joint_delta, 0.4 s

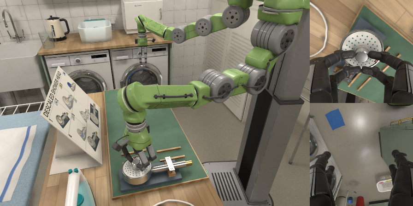R joints 36 67 -12 51 131 134 4, 580 -562 86, 0 0 -100, 0 100 0, 126, tips 18 -74 147, 18 74 147, -18 74 147, -18 -74 147. L joints 28 29 55 22 132 132 -122, 577 454 86, 0 0 -100, 69 -73 0, 23, tips 18 20 132, 18 -19 131, -18 -8 130, -18 8 130. Torso joints 741. Base. Camera 524 994 653, -1 -85 -53, -100 3 -2

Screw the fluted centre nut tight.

R500501500498501498501500 L499501498501501499503513t500504499i500493499m500485500r500515500
